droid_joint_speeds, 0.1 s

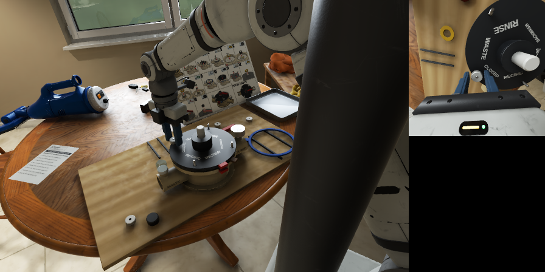R joints -78 31 86 0 63 85, 184 575 129, -1 0 -100, -13 -99 0, 34. Torso joints 355. Base. Camera -214 145 529, 64 51 -57, 56 -82 -10

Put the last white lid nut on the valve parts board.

[0.01, 0.00, 0.00, 0.04, 0.01, 2.06, 0.69, 0.000, 0.000, 0.000, 0.00]
